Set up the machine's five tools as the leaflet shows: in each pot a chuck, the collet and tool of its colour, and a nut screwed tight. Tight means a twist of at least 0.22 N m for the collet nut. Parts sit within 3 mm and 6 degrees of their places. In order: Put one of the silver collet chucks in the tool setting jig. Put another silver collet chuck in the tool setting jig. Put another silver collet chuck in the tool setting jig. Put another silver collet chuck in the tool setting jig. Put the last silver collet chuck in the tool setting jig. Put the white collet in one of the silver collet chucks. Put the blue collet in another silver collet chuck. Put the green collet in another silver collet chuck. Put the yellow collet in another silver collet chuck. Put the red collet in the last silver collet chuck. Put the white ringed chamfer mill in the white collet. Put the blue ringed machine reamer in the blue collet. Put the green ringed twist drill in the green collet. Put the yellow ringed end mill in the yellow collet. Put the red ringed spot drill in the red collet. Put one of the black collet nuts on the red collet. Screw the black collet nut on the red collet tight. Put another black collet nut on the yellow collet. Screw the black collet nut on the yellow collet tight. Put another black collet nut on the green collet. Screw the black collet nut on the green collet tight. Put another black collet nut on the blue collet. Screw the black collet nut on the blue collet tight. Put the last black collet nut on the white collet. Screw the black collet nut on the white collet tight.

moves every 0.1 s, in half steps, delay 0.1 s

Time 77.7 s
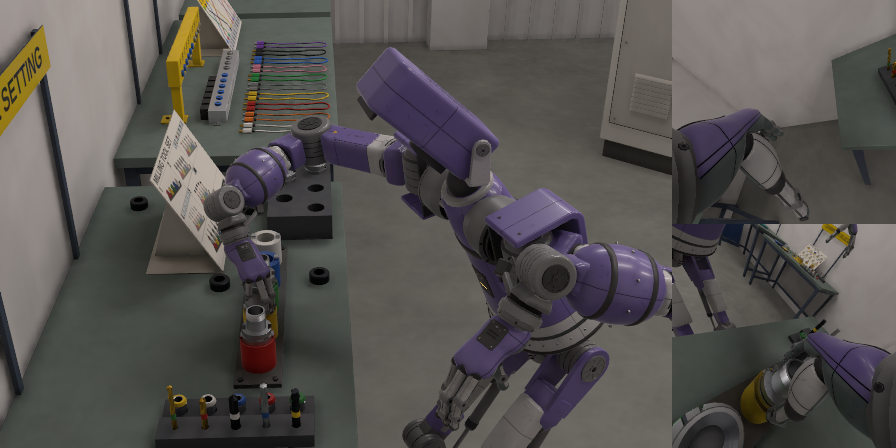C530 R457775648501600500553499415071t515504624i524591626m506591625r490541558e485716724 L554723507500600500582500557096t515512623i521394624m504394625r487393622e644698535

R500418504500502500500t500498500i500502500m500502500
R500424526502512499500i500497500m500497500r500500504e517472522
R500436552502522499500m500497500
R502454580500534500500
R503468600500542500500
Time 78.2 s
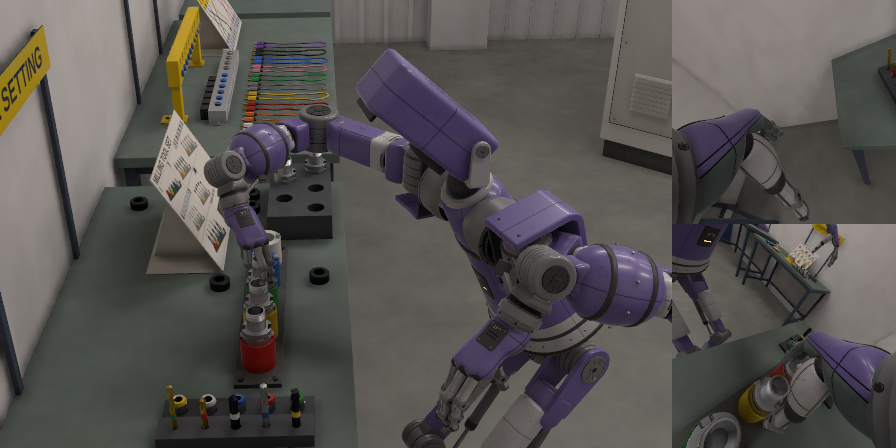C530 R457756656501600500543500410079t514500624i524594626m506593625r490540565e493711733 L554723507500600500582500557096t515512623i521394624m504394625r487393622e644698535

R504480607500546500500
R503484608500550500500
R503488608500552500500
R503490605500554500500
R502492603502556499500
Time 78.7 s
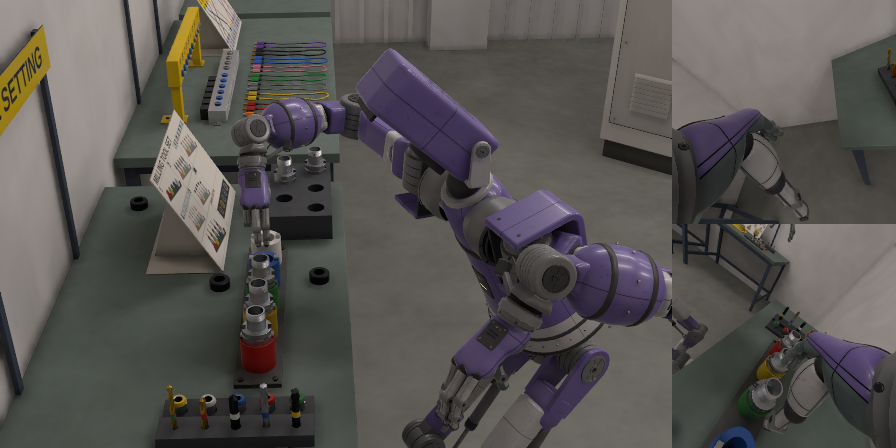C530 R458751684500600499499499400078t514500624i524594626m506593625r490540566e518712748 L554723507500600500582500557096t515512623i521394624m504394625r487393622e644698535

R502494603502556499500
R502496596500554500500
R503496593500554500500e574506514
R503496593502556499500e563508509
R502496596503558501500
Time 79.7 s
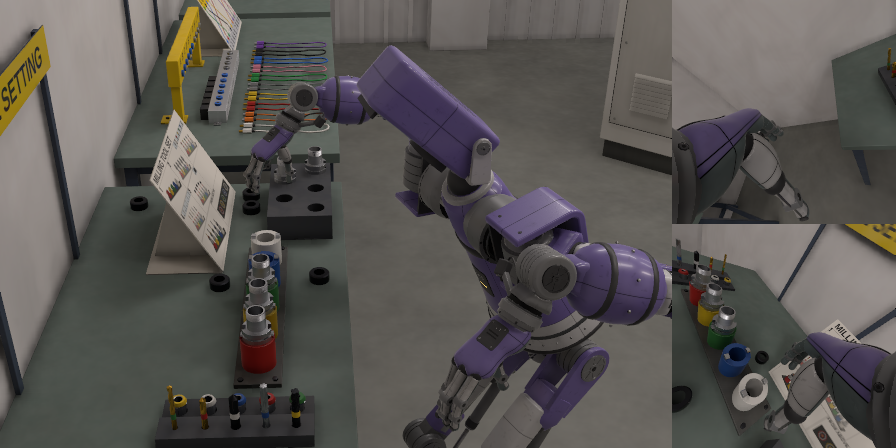C530 R459749736500600499412500452078t514500624i524594626m506593625r490540566e552711754 L554723507500600500582500557096t515512623i521394624m504394625r487393622e644698535

R503500598501556502500e527490497
R502502596501556502500e518488498
R502504596502556499500e509490499
R502506603502558499500
R502508606503556501500
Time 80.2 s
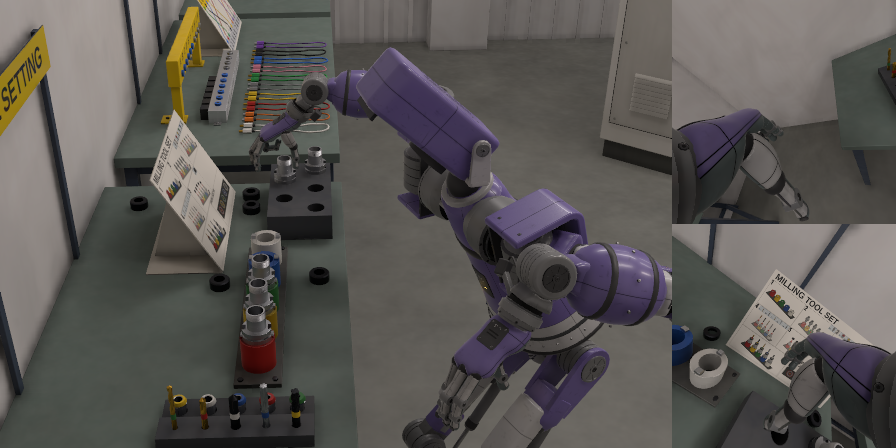C530 R459750763500600499400500503078t514500624i524594626m506593625r490540566e556708753 L554723507500600500582501557096t515512623i521394624m504394625r487393622e644698535

R502510606503554501500
R502510606502552499500
R503514608502550499500
R502520603503546501500
R501524594503540501500
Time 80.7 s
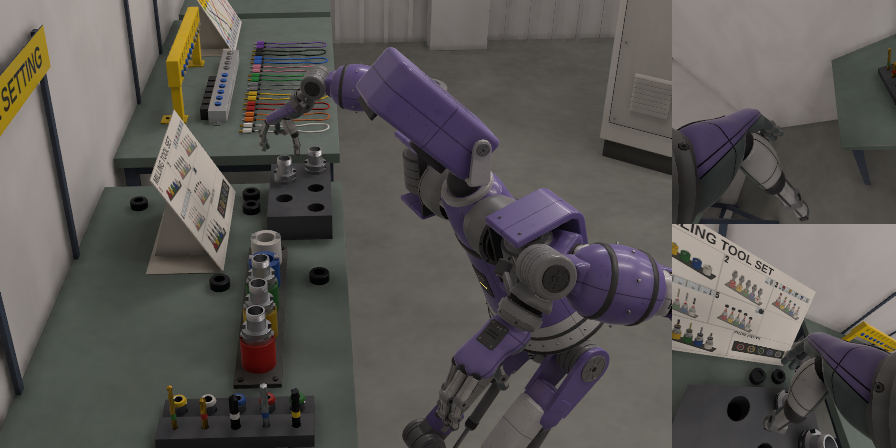C530 R460753792500600499413500550078t514500624i524594626m506593625r490540566e550706754 L554723507500600500582500557096t515512623i521394624m504394625r487393622e644698535

R502528577502530499500
R500532548502520499500e474518500
R498532523501510502500e488516500
R497520507501504502500
R501508502
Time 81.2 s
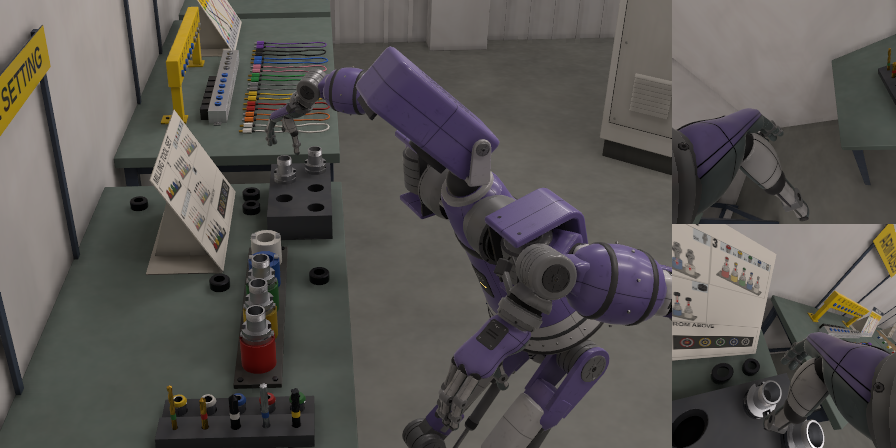C530 R460760806499600500425500567078t514500624i524594626m506593625r490540566e544708754 L554723507500600500582500557096t515512623i521394624m504394625r487393622e644698535

hold
hold
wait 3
R497502499
hold
hold
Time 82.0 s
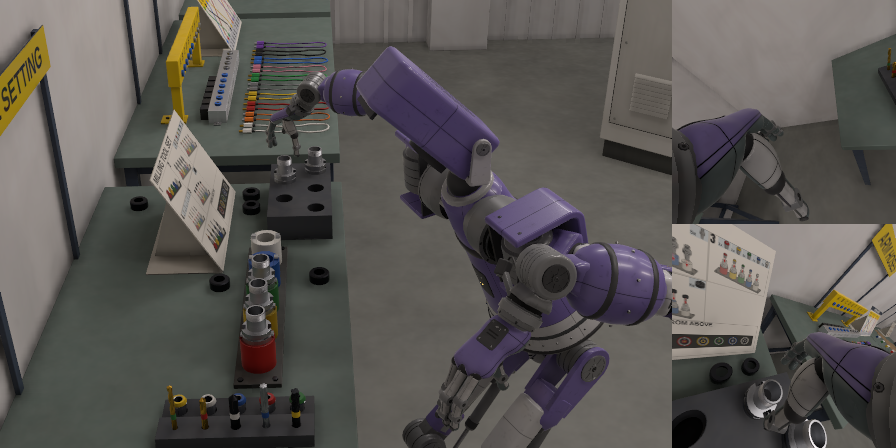C530 R460761806500600500426500567078t514500624i524594626m506593625r490540566e544708754 L554723507500600500582500557096t515512623i521394624m504394625r487393622e644698535

hold
R500516500t501504500i500498500m500497500
R499536498499500498500t501506501m500498500
R499548498t501521500i499491500m500491499r500501498
R500552500t500502500i500497500m500498500r500500501
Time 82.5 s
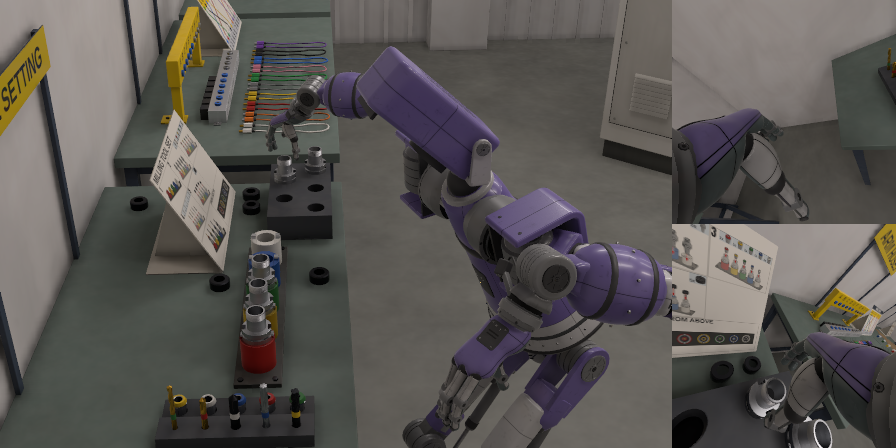C530 R460766806500600500426501567072t515504624i524592626m506591625r490540566e543709754 L554723507500600500582500557096t515512623i521394624m504394625r487393622e644698535

R500552500t500512499i500493500m500493499r500500499
R500552500t500499500i501499500m500498501r500500501
R500546500t500503500i500496500m500495500
R500536500t500503500i500496500m500495500r500500501
R502530499502500499500t500503500m500495500
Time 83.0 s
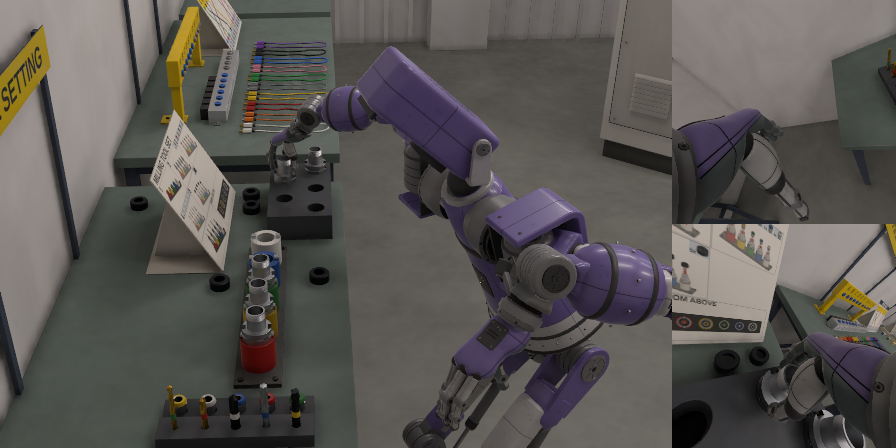C530 R460777806500600499426501567058t515511624i524585626m506584625r490540565e540712754 L554723507499600500582500557096t515512623i521394624m504394625r487393622e644698535

Rt500508500m500496500
Rt502526496i499489499m500488498r500500498
Rt504543489i498481498m500481495r500500497
Rt504546485i498478496m500478493
Rt504546484i498477496m499476493r500500497
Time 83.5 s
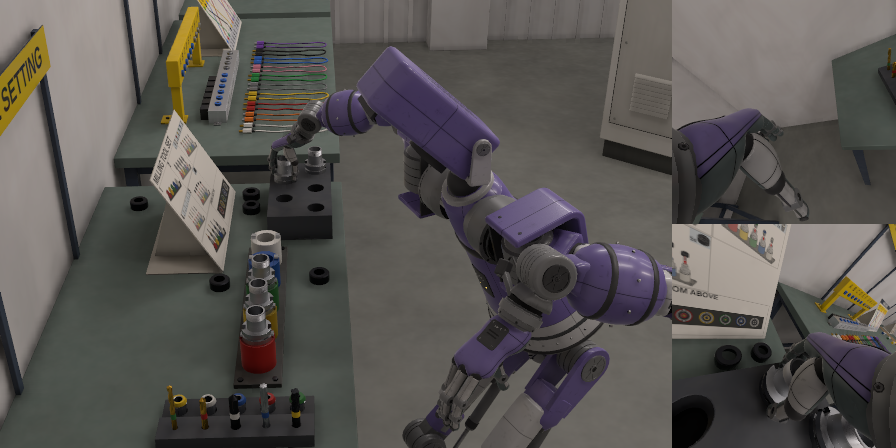C530 R460781806500600500426500567054t516513624i524583625m506583625r490540563e541712754 L554723507500600500582500557096t515512623i521394624m504394625r487393622e644698535

R498500501t504546484i498477496r500500497
hold
Rr500500497
R498496501
R498480501
R498458501r500501497
R497434499
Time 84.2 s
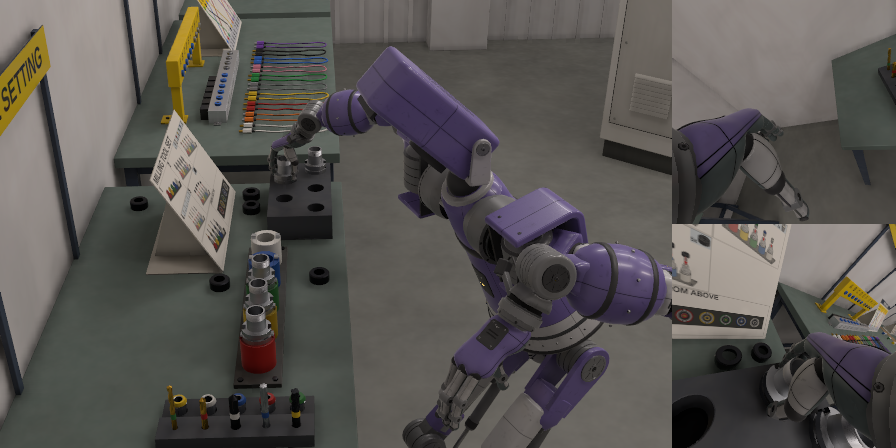C530 R460779806501600500426501567054t516513624i524582625m505583625r490540559e541711754 L553723508500600500582500557096t515512623i521394624m504394625r487393622e644698535

R499418498
R502406496t503546484r500501499e513486501
R501408487
R497420459
R497434428
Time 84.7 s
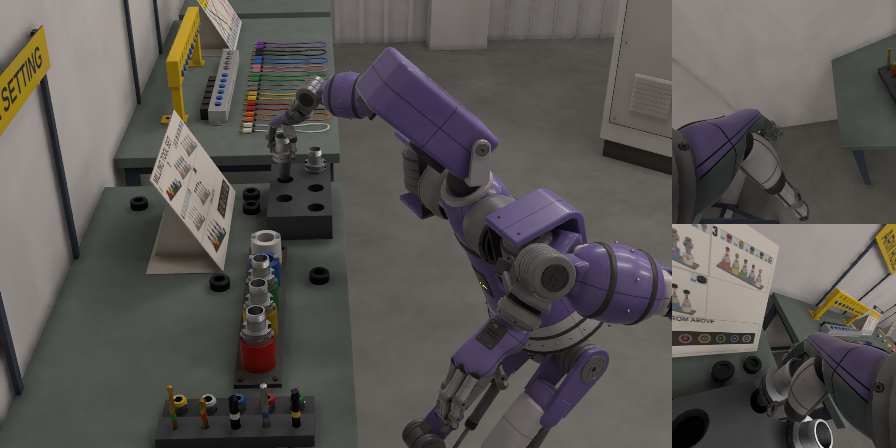C530 R459759804501600500426500567054t516513624i524583625m505583625r490542556e546707754 L553723508500600500582500557096t515512623i521394624m504394625r487393622e644698535

R496448405
R496460398
R494468394e518490498
R495474396
R496478393
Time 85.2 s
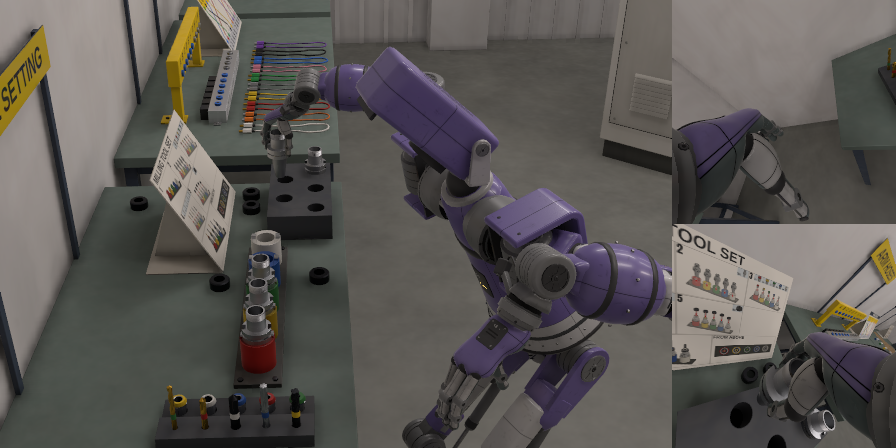C530 R458750779500600501426500567054t515513624i524582625m505583625r490542556e552702753 L553723507500600500582500557096t515512623i521394624m504394625r487393622e644698535

R496480393
R496482393
R493484390e477500501
R493488393e468506502
R494490392t502546485m501477494r500501499e458506501
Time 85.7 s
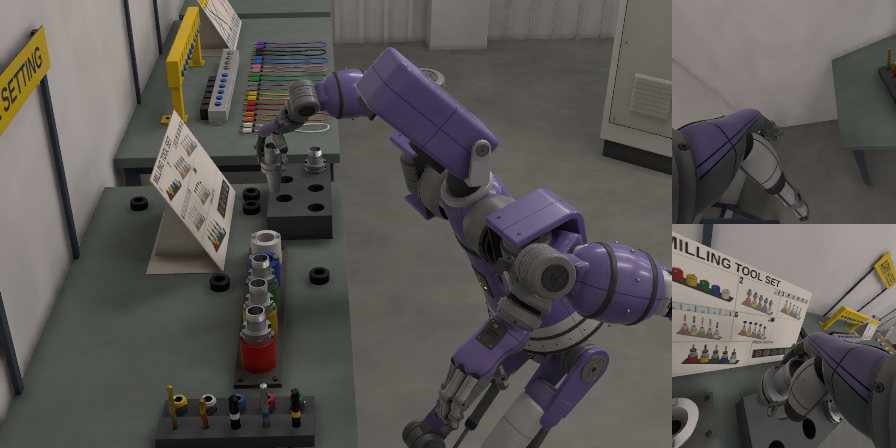C530 R457747750500600500426500567054t515513624i524582625m505583625r490542556e548700753 L553723507500600500582500557096t515512623i521394624m504394625r487393622e644698535

R494492392e451506501
R494494394
R494500394
R496502393
R497506395
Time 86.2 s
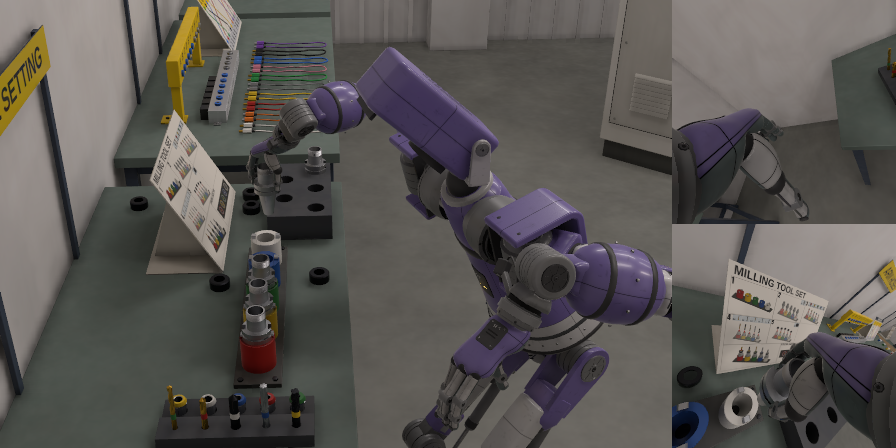C530 R456748721500600500426500567054t514513624i524582625m506583625r490543555e531703752 L553723507500600500582500557096t515512623i521394624m504394625r487393622e644698535

R495510401
R496518412
R497522433
R499524458
R501522483t505546484m500476493
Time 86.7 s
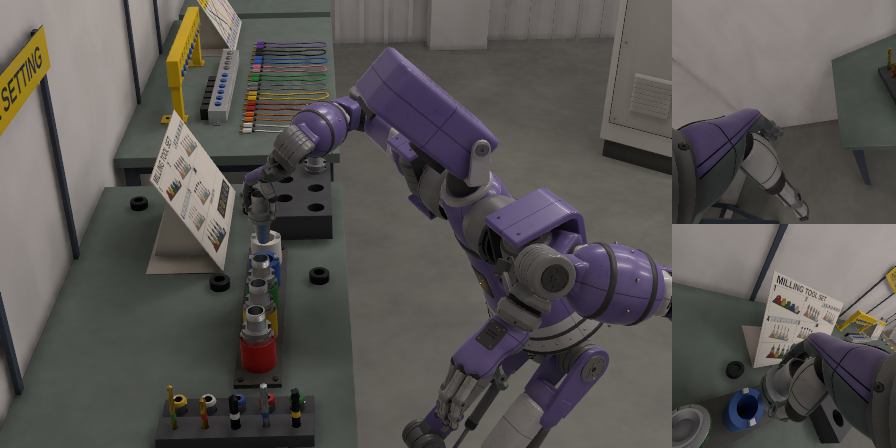C530 R455754698500600500426500567054t514513624i524582625m506583625r490543555e513709746 L553723507500600500582500557096t515512623i521394624m504394625r487393622e644698535

R501510497
hold
hold
hold
hold
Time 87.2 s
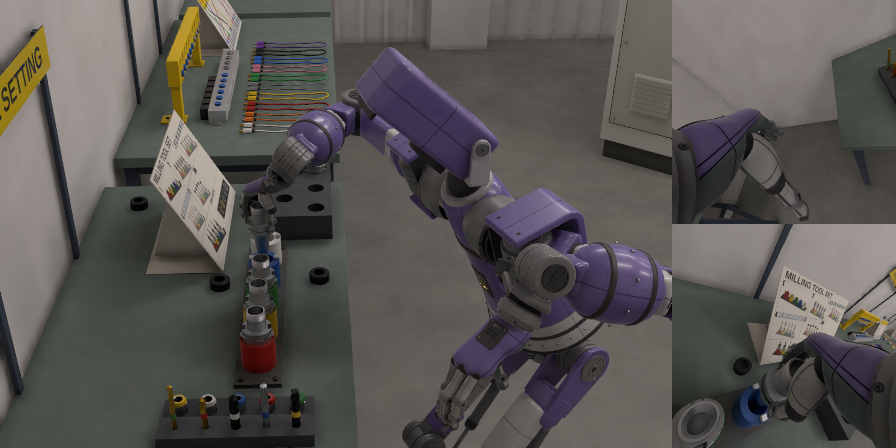C530 R454757697501600500426501567054t514513624i524582625m507583625r490543555e512709746 L553723507500600500582500557096t515512623i521394624m504394625r487393622e644698535

hold
R504494502498506501500
R506498501497510499500
R506512501497508499500
R503528501
R500540500
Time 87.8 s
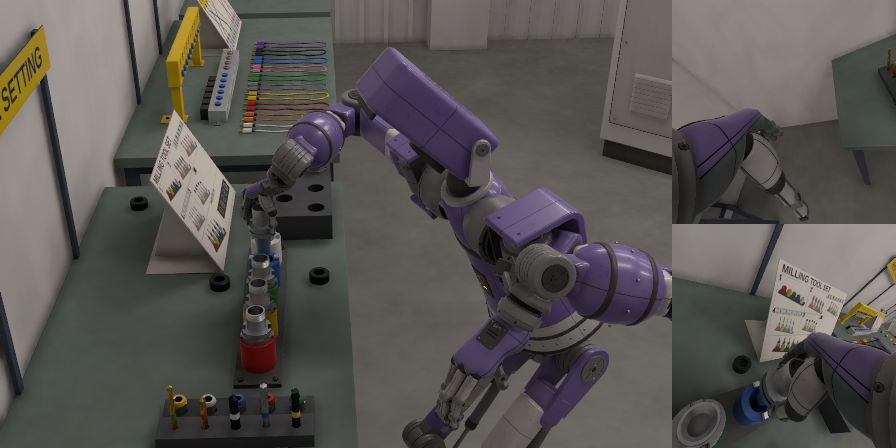C530 R455761698501600498429502571054t514513624i525582625m507583625r490543555e512709746 L553723507500600500582500557096t515512623i521394624m504394625r487393622e644698535

R500542500t506546484i497477496
R502542499
R502536499
R502526499
R500516500
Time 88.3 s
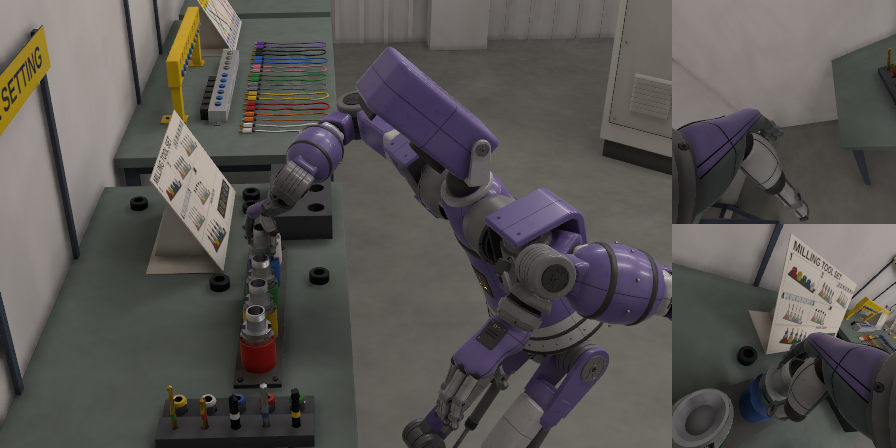C530 R455774698501600498429502571054t516513624i524583625m507583625r490543555e511711745 L553723507500600500582500557096t515512623i521394624m504394625r487393622e644698535

R500508500
R503508501
R503506501
R503508501
R500508500
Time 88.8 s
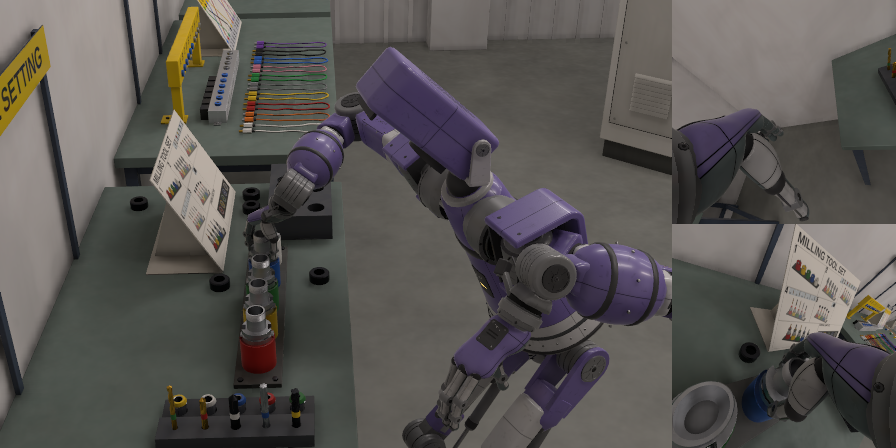C530 R455778698501600498429502570054t515513624i525582625m507583625r490543555e510712745 L553723507500600500582500557096t515512623i521394624m504394625r487393622e644698535

R500498500
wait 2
R500504500t502525496i498488499m499488498
R500502500t500501500i500500501m500499500
Rt500499500i500501500m500501500
Rt500499500i500502500m500502500
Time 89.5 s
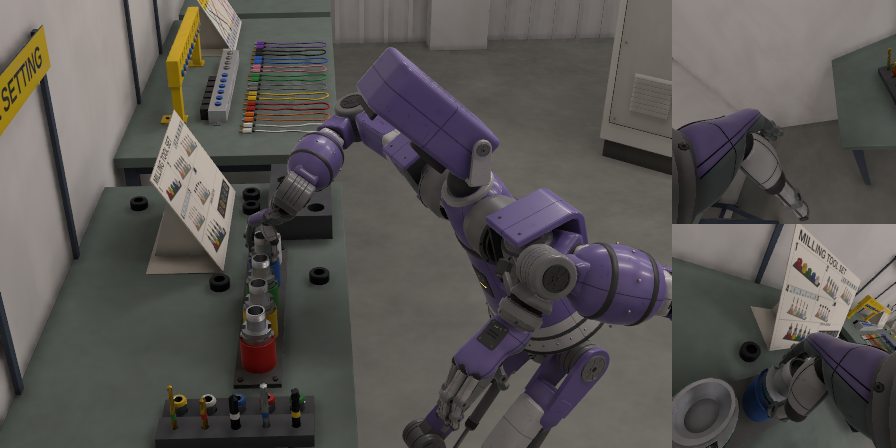C530 R455778698500600498429501570057t515511625i525584626m507584625r490543555e510712745 L554723507500600500582500557096t515512623i521394624m504394625r487393622e644698535

Rt500499500i500502500m500502500
Rt500499500i500503500m500502500
Rt501491499i500507500m500508500r500498504
Ri499507500m500508500
Rt500495500i499504500m500505500r500498509
Ri499499500m499500500r500499507
